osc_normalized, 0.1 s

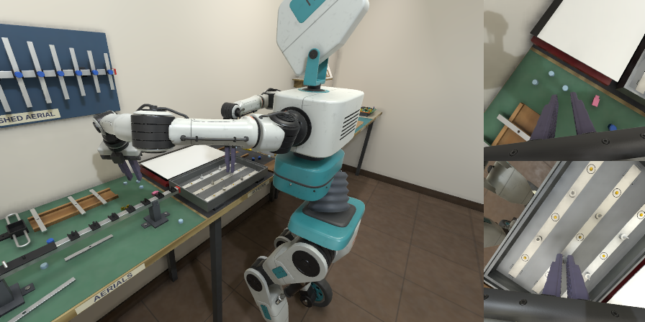R 355 90 849, 0 0 -100, 87 49 0, 9. L 558 416 871, 24 -29 -93, -77 -64 -1, 26. Base. Camera -232 754 1306, 56 -71 -42, -78 -63 3

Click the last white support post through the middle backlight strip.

[0.001, -0.001, -0.016, 0.000, 0.000, 0.000, 1.00, 0.000, 0.000, 0.000, 0.000, 0.000, 0.000, 0.60, 0.000, 0.000, 0.000]
